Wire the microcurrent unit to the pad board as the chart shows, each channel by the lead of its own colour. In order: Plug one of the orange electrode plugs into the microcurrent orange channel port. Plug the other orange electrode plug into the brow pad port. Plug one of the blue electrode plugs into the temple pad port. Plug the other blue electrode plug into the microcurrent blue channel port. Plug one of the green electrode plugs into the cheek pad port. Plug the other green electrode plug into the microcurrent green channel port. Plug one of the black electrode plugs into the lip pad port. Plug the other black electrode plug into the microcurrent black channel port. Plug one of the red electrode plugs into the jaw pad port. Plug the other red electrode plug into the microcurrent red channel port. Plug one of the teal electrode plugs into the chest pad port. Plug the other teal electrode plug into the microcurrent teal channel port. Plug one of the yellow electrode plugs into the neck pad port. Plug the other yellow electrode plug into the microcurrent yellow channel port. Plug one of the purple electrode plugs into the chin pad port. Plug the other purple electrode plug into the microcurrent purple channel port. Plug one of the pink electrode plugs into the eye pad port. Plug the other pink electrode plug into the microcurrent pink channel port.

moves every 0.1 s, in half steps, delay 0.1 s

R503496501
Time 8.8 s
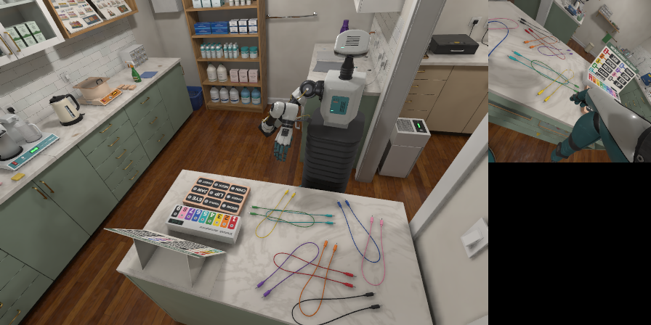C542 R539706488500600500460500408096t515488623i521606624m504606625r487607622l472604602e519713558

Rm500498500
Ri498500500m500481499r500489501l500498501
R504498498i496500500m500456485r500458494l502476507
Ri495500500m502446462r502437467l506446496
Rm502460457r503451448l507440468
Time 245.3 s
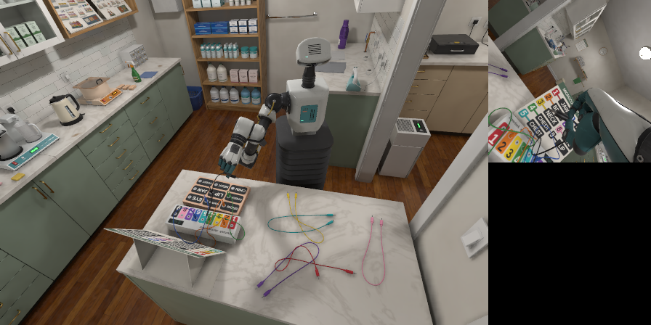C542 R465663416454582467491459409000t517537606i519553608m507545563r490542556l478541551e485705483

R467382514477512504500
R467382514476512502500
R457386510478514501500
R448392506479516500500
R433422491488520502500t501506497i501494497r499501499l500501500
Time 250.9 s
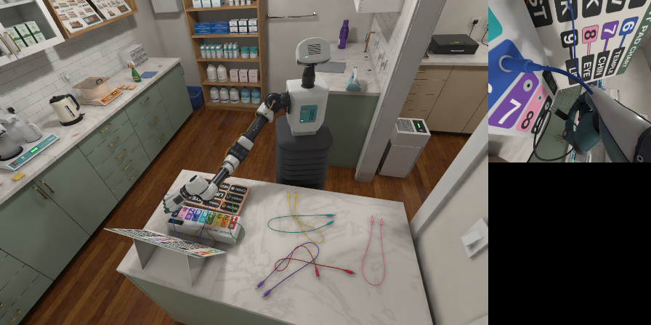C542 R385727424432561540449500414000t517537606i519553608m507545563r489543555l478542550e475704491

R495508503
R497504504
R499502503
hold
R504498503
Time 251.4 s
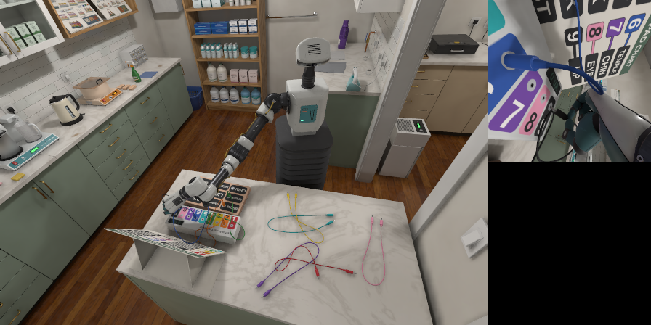C542 R384730424432561540449500414000t517538606i519553608m507545563r489543555l478542550e475703490

hold
hold
hold
R499496503
R497498504
R499500503
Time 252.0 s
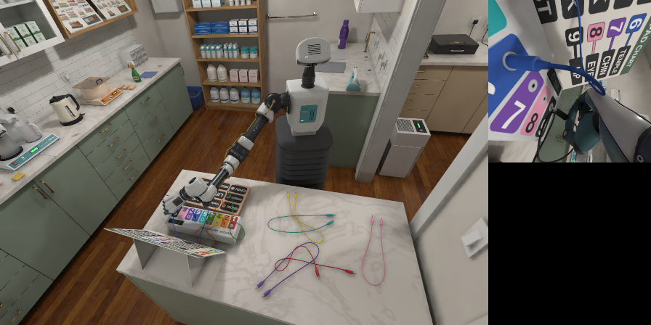C542 R383730424432562540449500414000t517537606i519553609m507545563r489543555l478542550e475703489

hold
hold
hold
R502496504
hold
hold
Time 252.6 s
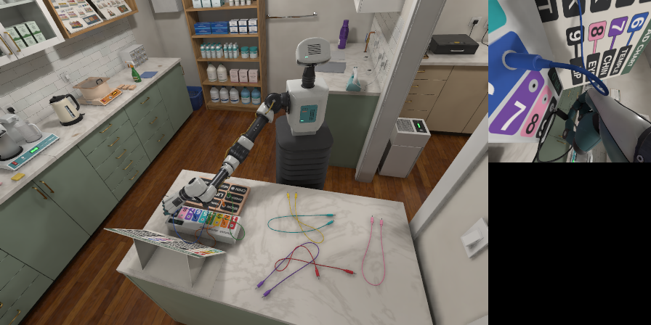C542 R383730424432562540449500414000t517537606i519553609m507545563r489543555l478542550e475703489

hold
R504496503
R505498502
R509496500501500502500
R514494497503500505500
R521490493506500511500t502507497i502492496
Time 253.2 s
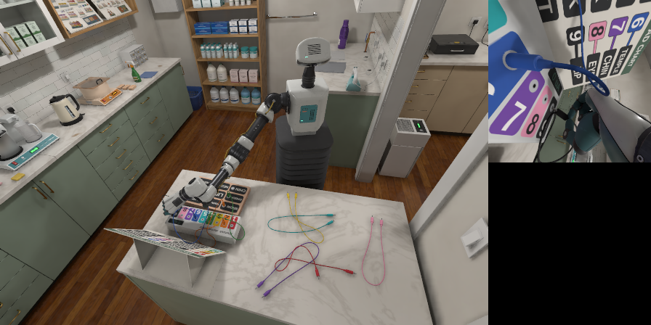C542 R384730424432560541449500414000t517537606i519553609m507545563r489543555l478542550e476703489

R526492490508500514500t502509496i502491495
R529496486510500518500t502510495i502490494
R532504484511500517500t501511494i500488492
R531506485509498513500t502512493i501487490
R522504490507498508500t503513492i503486490
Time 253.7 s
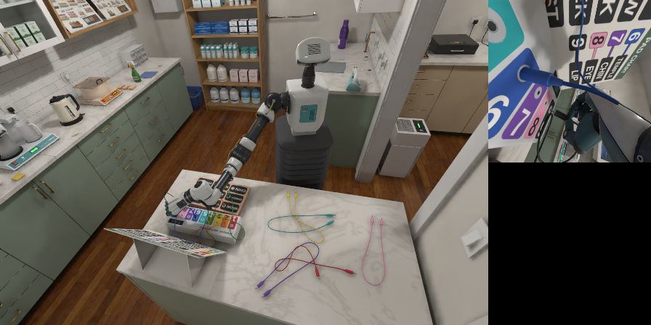C542 R388728421425549544449499414000t517538607i519554610m507545563r489543555l478542550e480705487

R512502498
hold
hold
hold
hold
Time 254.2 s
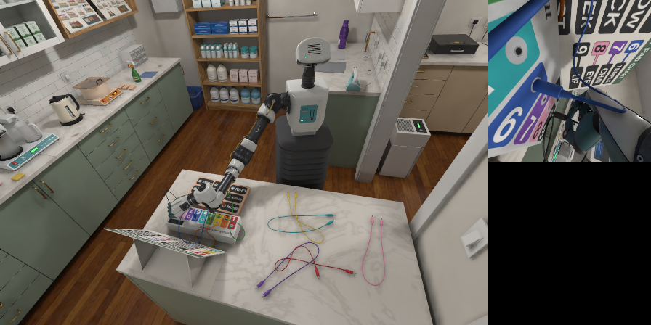C542 R390729420424546545449500414000t517538607i519554610m507545563r489543555l478542550e481706487

hold
hold
R505500502t503516490i504483487
R505508502t503517489i504482486
R507514501t503518489
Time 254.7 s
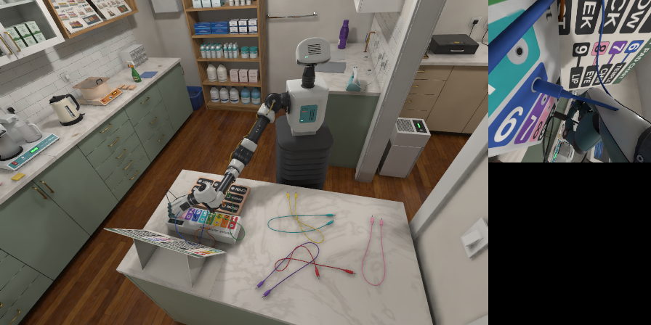C542 R390729420423546545449500414000t517538606i519554610m507545563r489543555l478542550e481706487

R507520501
R504522500
R504522500
R505522502
R505516502
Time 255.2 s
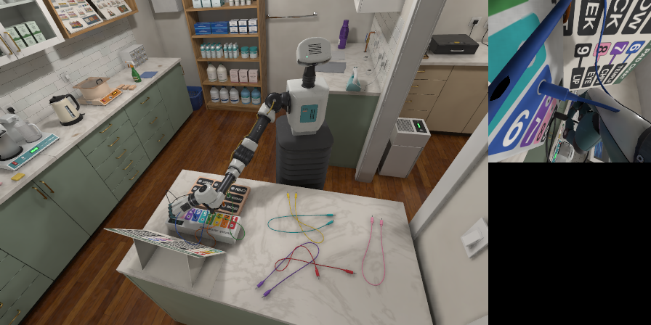C542 R390730420423546545449499414000t517538606i519554610m507545563r489543555l478542550e481706486

hold
hold
R504504500t503517489i504482486r500500501l500500501
R506508499t502510493i502489491m500500502r500499503l500500502
Rt501500499i500501496m500498507r500499504l501498507
R509506500t500494501i499507498m500497509r500499506l501498507
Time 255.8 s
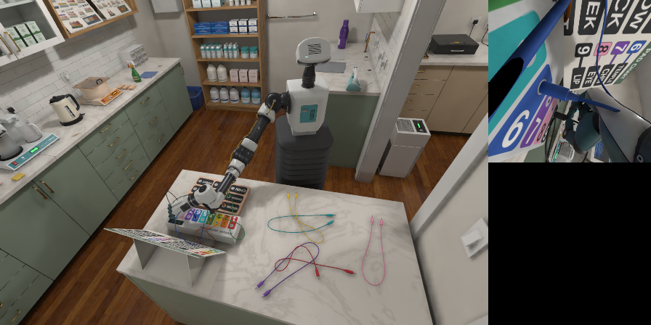C542 R390730420423546545449499414000t518538606i520555609m507545566r490542558l478541553e481706486

Rt500493501i498508498m499499508l501498505
R507500501t500493501i498508500m499500505l501499503
Rt500498500i499503501r500500502
Ri500500501r500500502l500500501
hold
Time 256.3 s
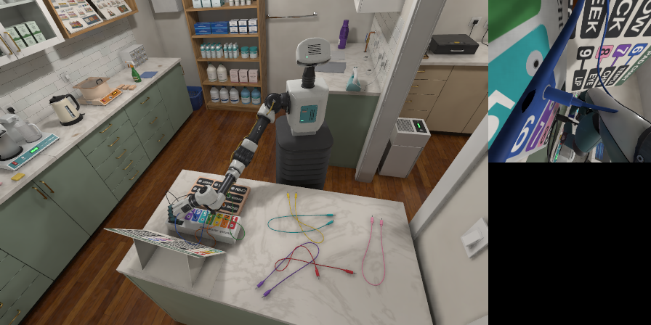C542 R391731420424547545449500414006t517532607i518563608m506543574r490541564l479539559e482707486

Rr500500501
Rr500499501
hold
R504492500r500499501
R515480494
R529462486
R549440473497500499500
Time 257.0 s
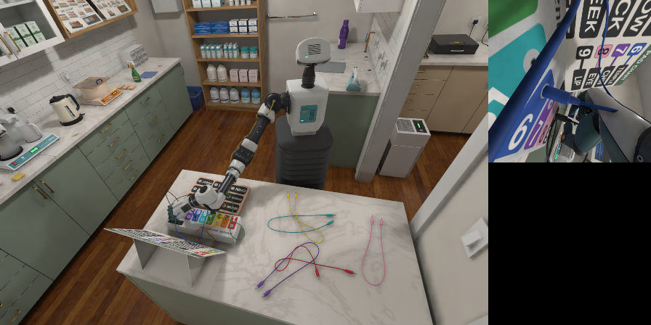C542 R392730419424547545449500414006t517532607i518562608m506543574r490540566l478539559e482707486

R561426462
R568424449489502497500
R569430439483502494500
R574442436477504488500
R582450437476502486500
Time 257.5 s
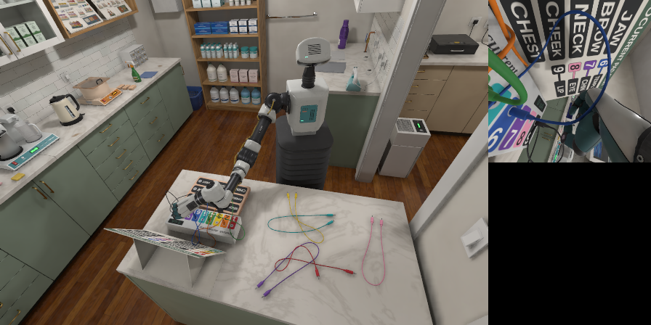C542 R406715408426552541449495414006t517532607i518562608m506543574r490540566l478539559e490702477

R590466439477502483500
R594478443478500480500
R597494449478502478500
R600504454479502475500
R600514458481500474500
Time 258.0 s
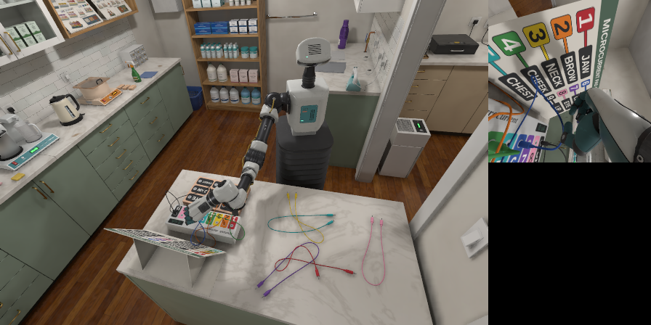C542 R431711392438572530445487417006t517532607i518562608m506543574r490540566l478539559e501699469

R597518465484500475500
R580518476487500480500
R556514485491500484500
R529506495
R511500499
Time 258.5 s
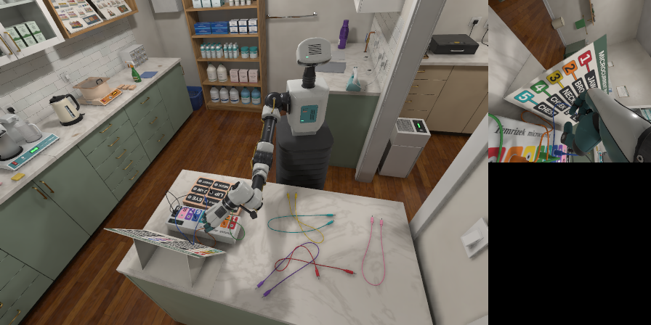C542 R447716386450583523444488418006t517532607i518562608m506543574r490540566l478539559e508700468

hold
hold
hold
hold
B502504505
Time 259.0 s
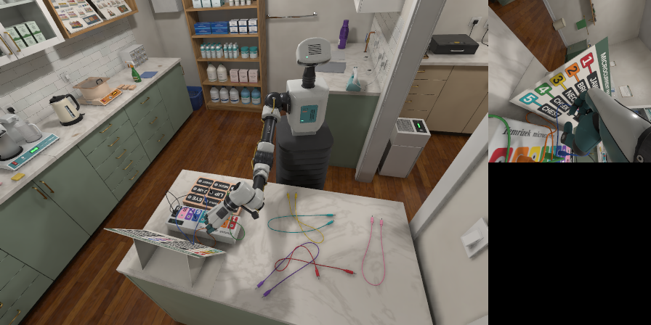C542 R447716386450584523444488418006t517532607i518562608m506543574r490540566l478539559e508700467

B506514518
B512528536
B517540552
B519547560
B520548562
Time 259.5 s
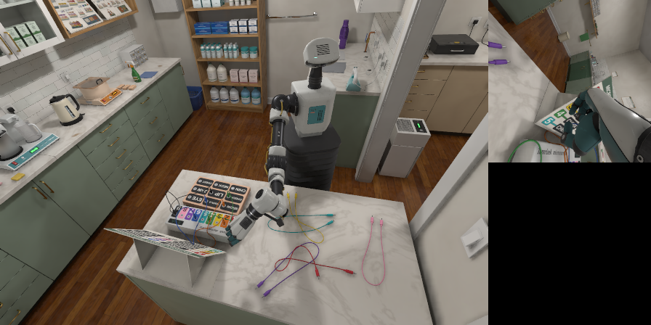C542 R485716364447584515455488411006t517532607i518562608m506543574r490540566l478539559e535700453

B518542555
B513532541
B506517522
hold
hold
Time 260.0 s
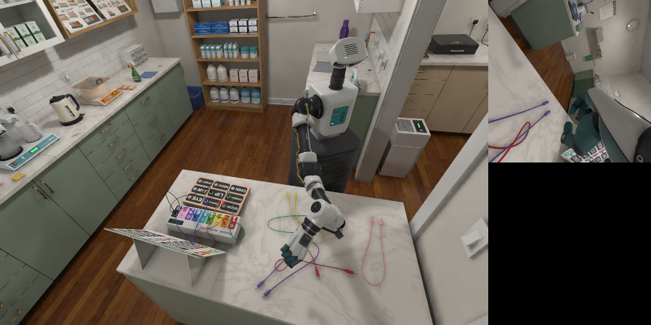C542 R521715350445583509467488407006t517532607i518562608m506543574r490540566l478539559e558700444

hold
hold
hold
hold
hold
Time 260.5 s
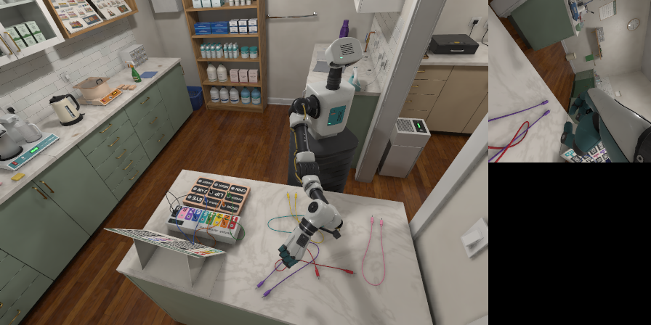C542 R521716349446583509467488406006t517532607i518562608m506543574r490540566l478539559e558700444

hold
hold
hold
R521504497500498496500
R545512494497496490500
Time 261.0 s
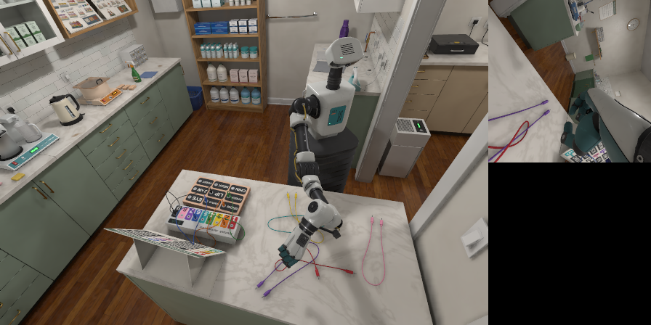C542 R522717349447584509467489406006t517532607i518562608m506543574r490540566l478539559e558700444

R572522490495494482500
R589530487495492478500
R601536488494492473500
R604540490496494472500
R603540496496496472500
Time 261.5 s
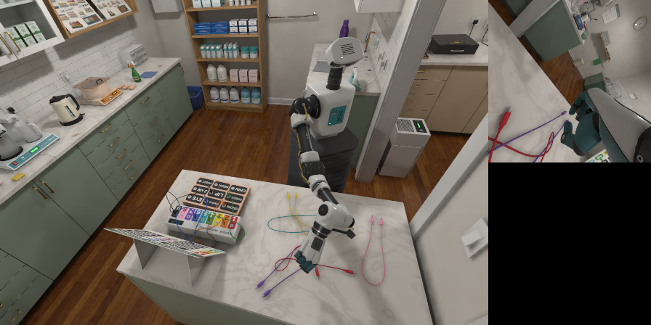C542 R542725346462592503470491405006t517532607i518562608m506543574r490540566l478539559e567701445

R600540499496498472500
R599542505495498471500
R602546510497500470500
R599548514497502470500
R594548517498506471500
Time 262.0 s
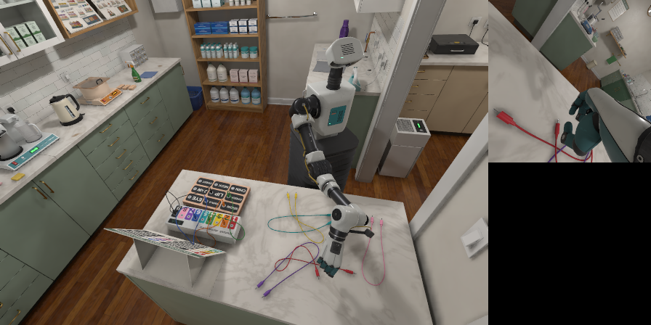C542 R566736347485599501469496405006t517532607i518562608m506543574r490540566l478539559e575704448

R577542519497506474500
R557532516498506480500
R535520513499504487500
R520510507
R509500504
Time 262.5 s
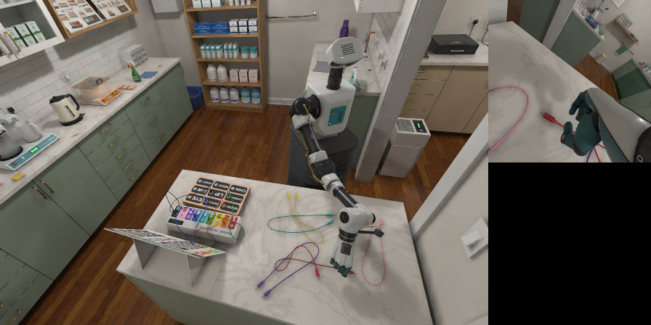C542 R579744350499600500465500406006t517532607i518562608m506543574r490540566l478539559e579707452

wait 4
R499496503
hold
hold
hold
R507512501499500498500
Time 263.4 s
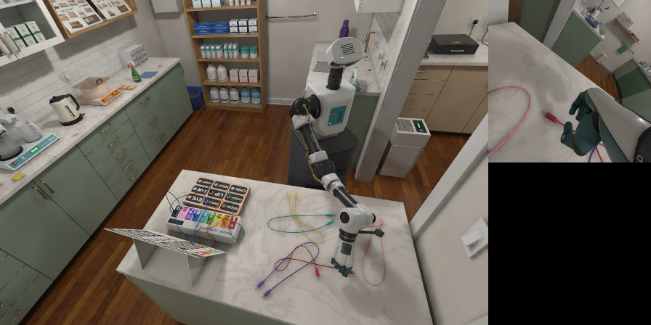C542 R580744350499600500465500406006t517532607i518562608m506543574r490540566l478539559e579707452

R515526498
R514536501
R508534502
R502522504
hold
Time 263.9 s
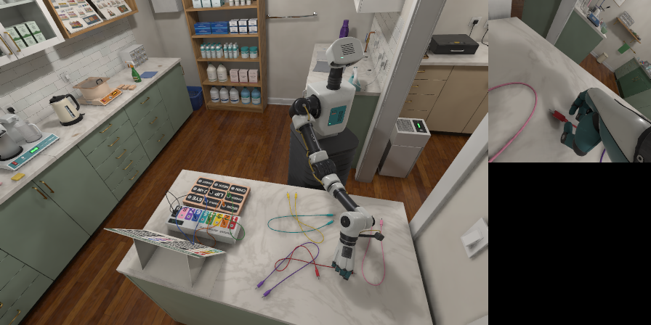C542 R582752349500600500465500406006t517532607i518562608m506543574r490540566l478539559e580707452

hold
hold
R501500502
R501504502
R501508502
R502508504
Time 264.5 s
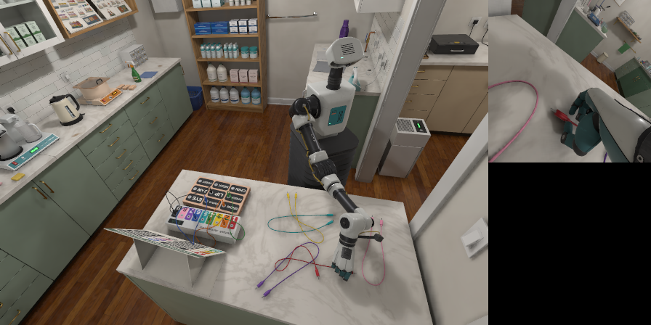C542 R582753349500600500465500406006t517532607i518562608m506543574r490540566l478539559e580707452

R502510504
R502510504
R502496504i500499500
hold
hold
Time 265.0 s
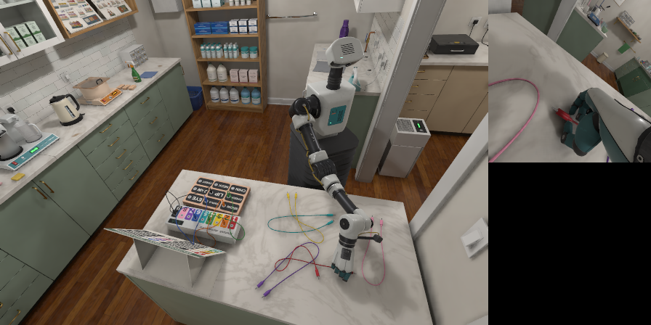C542 R582754349500600500465500406005t517532607i518562608m506543574r490540566l478539559e580707452

hold
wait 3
R504494503
hold
R505494502
hold
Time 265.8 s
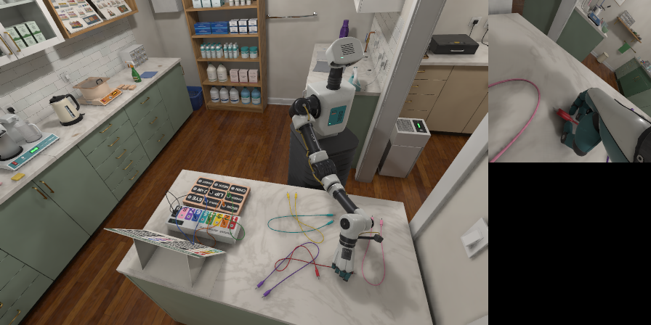C542 R582754349500600500465500406005t517532607i518562608m506543574r490540566l478539559e580707452

R504496503
hold
R502498504
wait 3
Rt500505500i500495500
hold
Ri500495500
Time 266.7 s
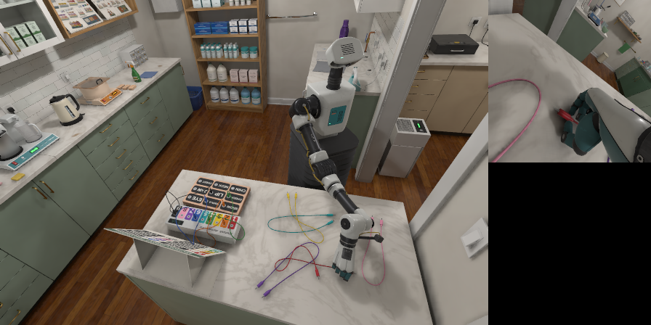C542 R582754349500600500465500406001t517535607i518559608m506543574r490540566l478539559e580707452

Rt500498499i500499499
Rt501502497i501495497m500500499r500500499l501500499
R502498504t501508495i502491495m500500497r500500497l501500497
Rt501507496i501493496
R502498504t501504498i501495498m500500497r500500497l501500497
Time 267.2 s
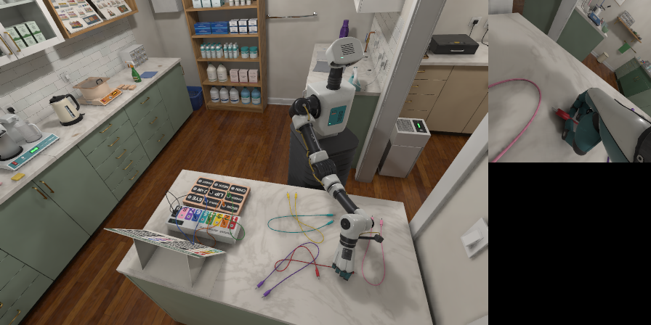C542 R582755349500600500465500406000t518538604i519554606m506543571r490540563l479539557e580707452

R501498502t500503499i500497499m500500497r500500497l501501497
R501500502m500500497
R501500502i500496499m500500497r500501497l500500498
Ri501496499m500500497r500501497l500500498
Rt501505498i501495498m500500497l500500498
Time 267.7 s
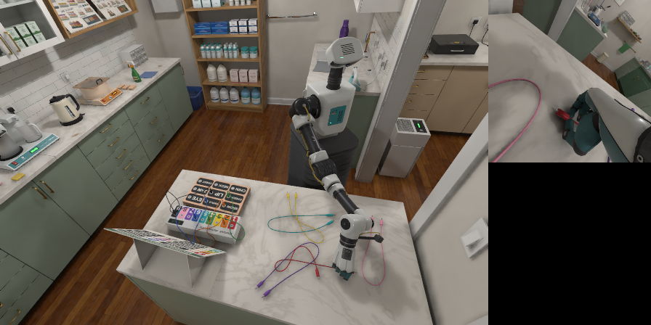C542 R582755349500600500465500406000t517537605i519554607m506543567r490541559l479540553e580707452

Rt501507498i501494497m500500497r500501498l500501498
Rt501508497i501493496m500501498
Rt502509496i502491495r500501499l500501499
Rt502510495i502490495m500501499r500501499l500501499
Rt502511495i502490494m500501499
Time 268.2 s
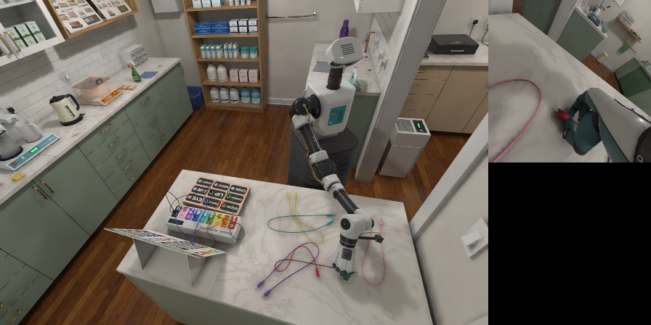C542 R582755349500600500465500406000t517538605i519553607m506544564r490542557l478541551e580707452

R502486504r499501499
R502466504i502490494
R500436500498500501500t501509496i501491495
R495406496496498500500t501505498i501494497
R491386489494498501500t501504498i500495497
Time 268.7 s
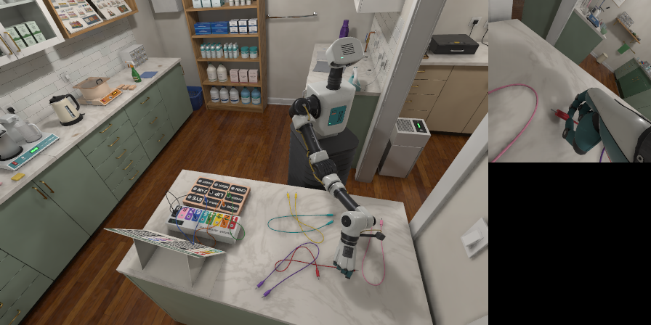C542 R582742348500600498465498406000t517538606i521553608m506545563r489543556l478542551e580707452

R485378485492496502500t501505498
R483378486490496503500
R483378489490496503500
R483378494490496503500
R482376496489494501500
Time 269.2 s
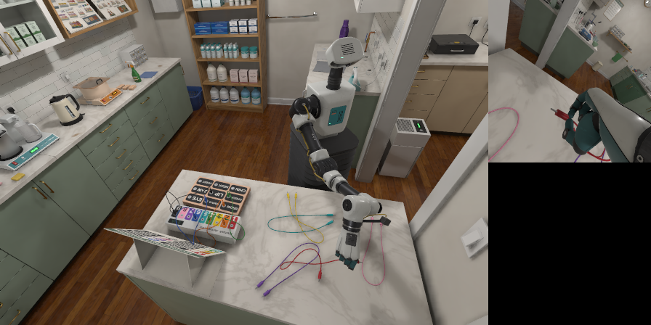C542 R578714345498600491469491406000t517538606i519554608m506545563r489543556l478542551e579700447

R482378501488494500500
R481378503488492500500
R483378507488492500500
R482378510488492500500
R484380513488492500500
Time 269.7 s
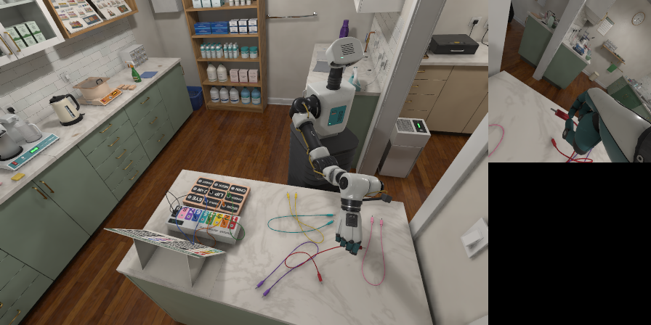C542 R574689345500598482474483405000t517538606i519554608m506545563r489543556l478542551e577691442

R482378517488490500500
R482378521487488498500
R483380523485486497500
R484380525485486497500
R483380528486484499500
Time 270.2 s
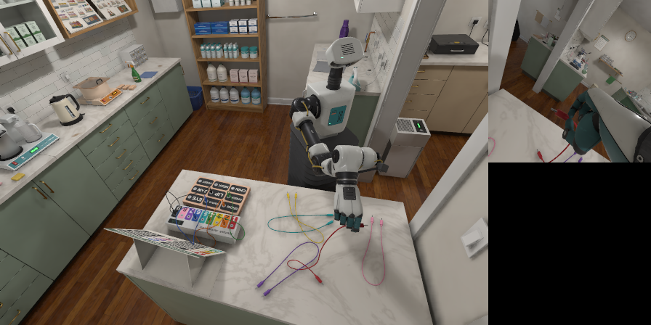C542 R569661349504596471483472406000t517538606i519554608m506545563r489543556l478542551e573681438

R485380531484482500500
R486382533483482498500
R488384536481480499500
R487384539481480499500
R486386542479478500500
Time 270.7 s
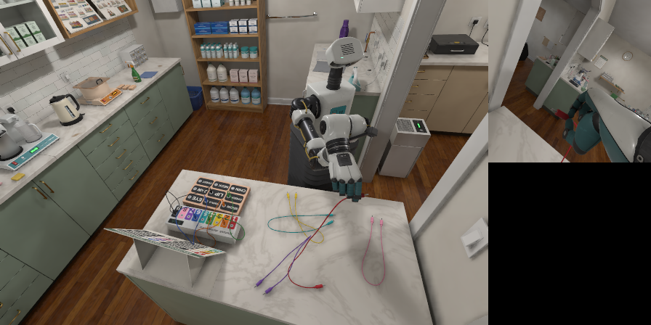C542 R565631356511590458498458409000t517538606i519554608m506545563r489543556l478542551e568669434

R487384543479476500500
R488386545479474500500
R490386549477474499500
R491388553477474499500
R490390556475472500500
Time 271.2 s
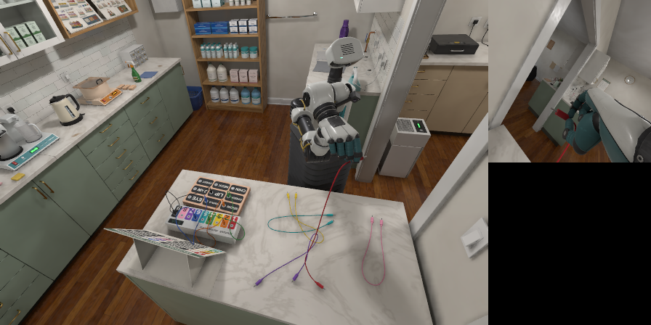C542 R563607365520582447515444419000t517538606i519554608m506545563r489543556l478542551e560655433

R492392559475470500500
R491394562475470500500t501506497i501494497
R492396564474470498500t501507496i501493496
R492398568474468498500t501505497i501494497
R492402573473468497500t501506497
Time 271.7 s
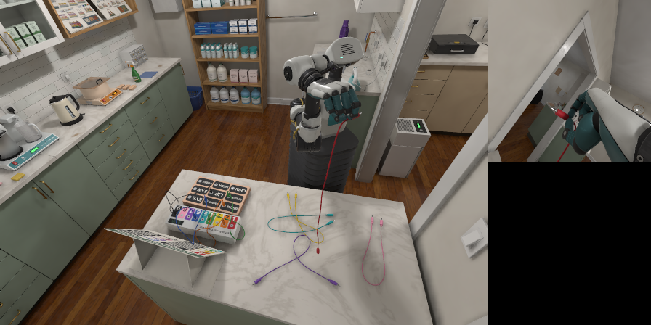C542 R560580381536569437534427441000t517538606i519554608m506545563r489543556l478542551e550642436

R490406577475468496500t501507497i501493496
R491420571479470495500t501508496i501492495
R494440556485476497500t501510495i502490494
R499464535489486497500t501508496i502492495
Rt501505498i501494497
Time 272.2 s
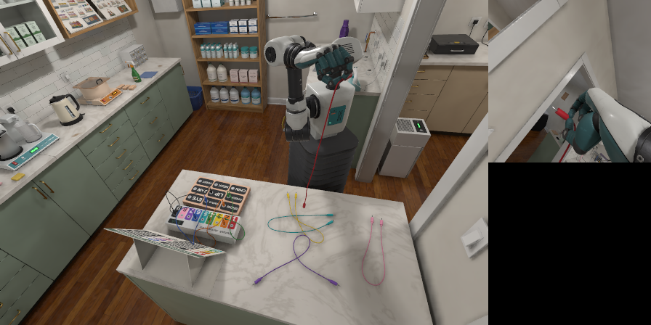C542 R559565393550558436541419459000t518538606i520553608m506545563r489543556l478542551e542633439

hold
R504496503
hold
hold
hold
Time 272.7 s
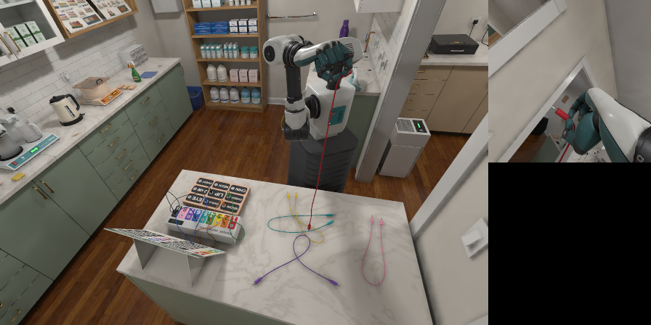C542 R559565393550558436541419459000t518538606i519553608m506545563r489543556l478542551e541633439

B498499496
B492496484
B483493466
B475490449
B470488438
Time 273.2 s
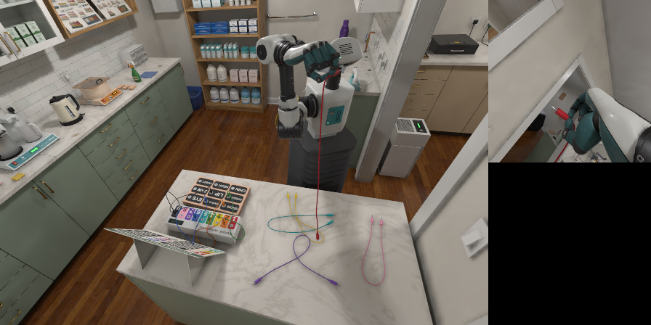C542 R544566401544558432538419455000t518538606i519553608m506545563r489543556l478542551e529633450

B469487436
B472488443
R516500491501498502500 B479491456
B488495474
R514500483 B494496486
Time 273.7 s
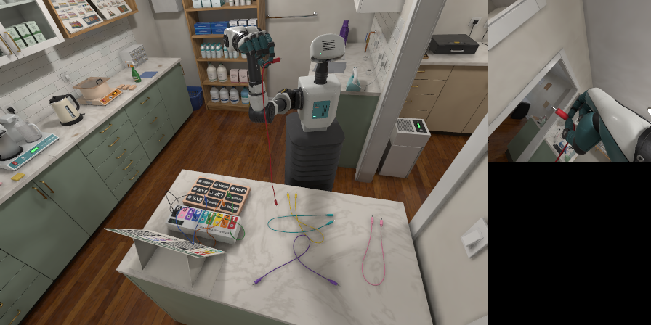C542 R513565428532558425529419450000t518538606i519553608m506545563r489543556l478542551e509633475

B493494482
B486488465
B478483448
B473479439
Rt500507497 B472479437
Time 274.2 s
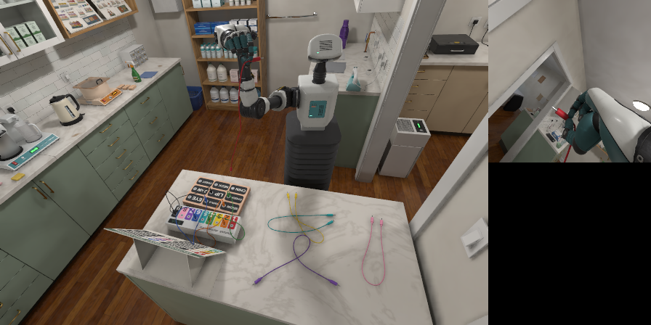C542 R491565446521558422522419446000t518538606i519553608m506545563r489543556l478542551e492633496

Rt500506497 B476481444
B483486458
Rt501506497 B491493478
hold
hold
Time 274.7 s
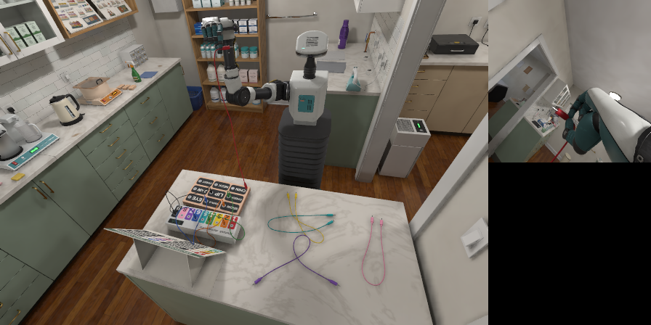C542 R474565468512558419516419444000t517538606i519553608m506545563r489543556l478542551e483633515

hold
hold
R494496515
hold
hold
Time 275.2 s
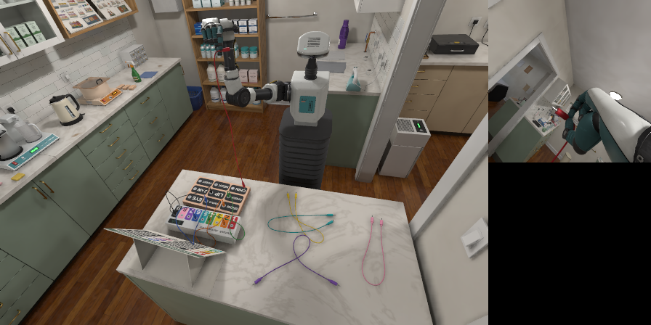C542 R473565467512558419515419444000t517538606i519553608m506545563r489543556l478542551e482633516

hold
hold
hold
hold
hold
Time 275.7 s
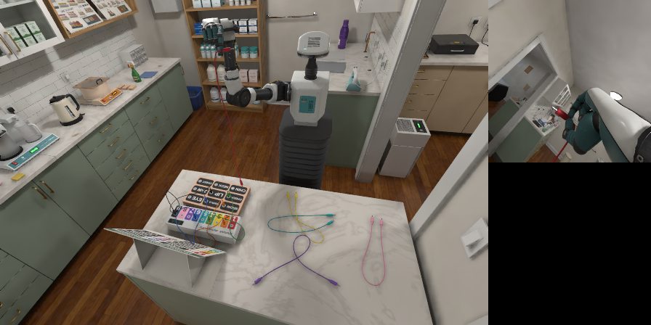C542 R474565467512558420516419444000t517538606i519553608m506545563r489543556l478542551e482633516

R523500492499494503500
R545504478497488506500
R575514458496480509500
R594520451492474511500
R603530447492468511500
